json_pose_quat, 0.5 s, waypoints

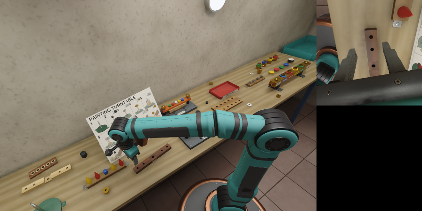R -44 505 124, 1 0 -100, 39 92 0, 47. Base. Camera -401 145 840, 69 34 -64, 36 -93 -11
{"arm": {"position": [-0.044, 0.505, 0.124], "rotation": [0.004, 0.201, 0.980, 0.000], "gripper": 0.047}, "base": [0.000, 0.000, 0.000]}

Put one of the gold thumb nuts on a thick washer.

{"arm": {"position": [-0.172, 0.596, 0.101], "rotation": [0.000, 0.201, 0.980, 0.000]}}
